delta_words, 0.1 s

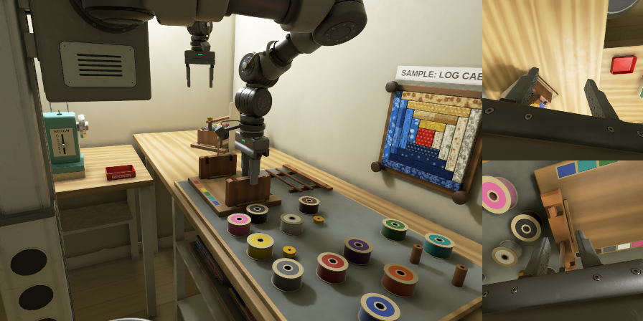R 36 297 773, 1 100 0, -45 0 89, 40. L -155 80 1180, 1 100 0, -99 1 -16, 72. Base. Camera 1206, 1 31 95, 100 -4 0

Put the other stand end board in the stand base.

R right 26 up 30 away 1 cw 5 open 36 L right 34 down 8 near 18 ccw 6 tipright 1 close 40 B500500500
